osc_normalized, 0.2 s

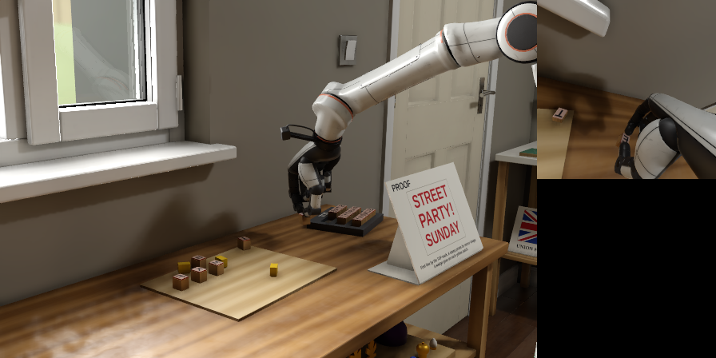R 712 -177 815, -7 8 -99, 69 -71 -11, 7, tips 24 46 155, 25 85 157, 9 64 89, -14 60 80, -31 59 73. Base. Camera 179 1162 1218, 42 -88 -21, -90 -43 1

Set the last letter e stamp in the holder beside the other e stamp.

[-0.002, -0.199, -0.002, 0.014, 0.017, 0.251, 1.00, 0.000, 0.000, 0.000, 0.000, 0.000, 0.000, 0.000, 0.000, 0.000, 0.000, 0.000, 0.000, 0.000, 0.000, 0.000, 0.000, 0.000, 0.000]
